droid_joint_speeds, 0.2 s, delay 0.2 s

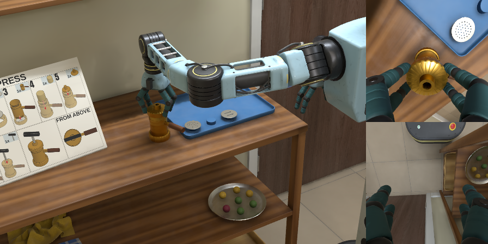R joints 23 8 -39 104 23 -115 -45, 406 -64 -25, 0 0 -100, 0 100 0, 112, tips 19 -66 131, 19 66 131, -19 66 131, -19 -66 131. L joints 55 84 -53 85 -94 92 -137, 427 535 107, 0 0 -100, -73 -68 0, 51, tips 19 33 130, 19 -34 131, -19 -34 131, -19 34 131. Torso joints 646. Base. Camera -991 1034 948, 79 -33 -51, -41 -91 -5

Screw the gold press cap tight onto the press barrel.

[-0.01, 0.01, 0.00, 0.01, 0.00, 0.00, 0.00, 0.00, 0.000, 0.000, 0.000, 0.000, 0.000, 0.000, 0.000, 0.000, 0.000, 0.000, 0.000, 0.000, -0.02, 0.02, 0.03, 0.04, 0.01, 0.01, 1.21, 0.49, -0.001, 0.042, 0.005, 0.000, -0.049, 0.005, 0.000, -0.055, 0.005, 0.000, 0.057, 0.004, 0.000, 0.000, 0.000, 0.00]
